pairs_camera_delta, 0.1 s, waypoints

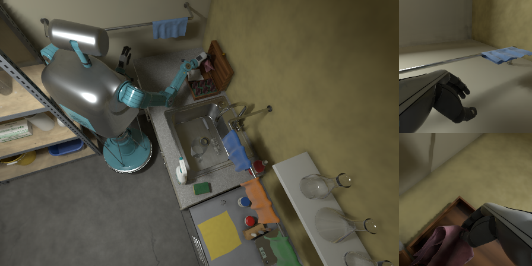R 59 -559 1478, 50 -14 86, 62 -63 -46, 0, tips 15 45 122, 20 58 126, 3 54 124. L -488 -565 1366, 24 -82 52, -18 49 86, 33, tips 15 -23 124, 21 -71 125, 4 -71 125. Base. Camera 1278, 15 -39 -91

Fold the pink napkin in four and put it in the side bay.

R: position x=+3 y=+0 z=+2 rotation rx=+0.0 ry=-0.1 rz=-0.2 thumb thumb_x=+3 thumb_y=+20 thumb_z=-10 index index_x=+0 index_y=-19 index_z=-9 middle middle_x=+1 middle_y=-7 middle_z=-3 | L: position x=+0 y=+0 z=+0 rotation rx=-0.1 ry=+0.1 rz=+0.0 grip=-1 thumb thumb_x=+0 thumb_y=+0 thumb_z=+0 index index_x=+0 index_y=+0 index_z=+0 middle middle_x=+0 middle_y=+0 middle_z=+0 | base forward=+0 left=+0 turn_left=+0.0
